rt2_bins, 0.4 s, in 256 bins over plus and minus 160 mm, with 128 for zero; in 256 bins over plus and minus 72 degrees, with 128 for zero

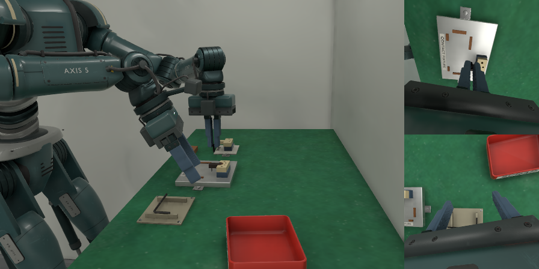R 499 -255 109, 47 10 -88, 20 -98 0, 80. L 495 13 88, 1 0 -100, 99 -11 1, 7. Base. Camera 654 -930 336, -19 95 -23, 98 19 -4

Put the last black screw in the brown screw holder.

0 127 188 132 128 129 122 70 103 176 129 128 128 100 255 128 128 128
